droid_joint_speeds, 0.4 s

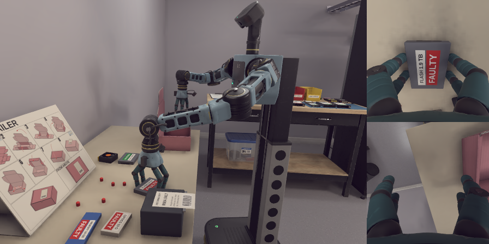R joints 26 69 -32 127 72 -97 -22, 373 -289 132, 0 0 -100, 37 93 0, 112, tips 19 -67 131, 19 66 131, -19 66 131, -19 -66 131. L joints 58 51 -68 57 75 -76 -26, 536 436 14, 0 0 -100, -86 51 0, 68, tips 19 41 131, 19 -43 131, -19 -43 131, -19 42 131. Torso joints 772. Base. Camera 497 1248 464, -9 -96 -25, -100 8 3

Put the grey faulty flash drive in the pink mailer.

[0.00, 0.00, 0.00, 0.00, 0.00, 0.00, 0.00, 0.00, 0.000, 0.000, 0.000, 0.000, 0.000, 0.000, 0.000, 0.000, 0.000, 0.000, 0.000, 0.000, 0.00, 0.00, 0.00, 0.00, 0.00, -0.01, -0.02, 0.56, 0.000, -0.034, -0.003, 0.000, 0.052, -0.005, 0.000, 0.049, -0.006, 0.000, -0.051, -0.005, 0.000, 0.000, 0.000, 0.000]
